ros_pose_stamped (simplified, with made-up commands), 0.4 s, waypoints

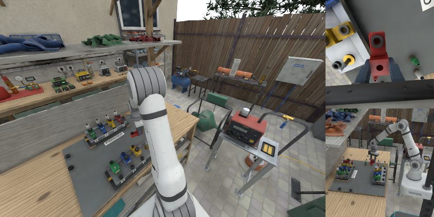R 535 -92 136, 1 0 -100, 98 -17 1, 35. Base. Camera -6 97 728, 65 -49 -58, -60 -80 0
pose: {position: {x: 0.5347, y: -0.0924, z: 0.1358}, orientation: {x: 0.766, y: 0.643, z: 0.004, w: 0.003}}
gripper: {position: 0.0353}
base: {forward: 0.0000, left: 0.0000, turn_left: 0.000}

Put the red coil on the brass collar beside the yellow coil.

pose: {position: {x: 0.4687, y: -0.0921, z: 0.1613}, orientation: {x: 0.962, y: 0.272, z: 0.000, w: 0.000}}
gripper: {position: 0.0250}
base: {forward: 0.0002, left: 0.0000, turn_left: 0.000}
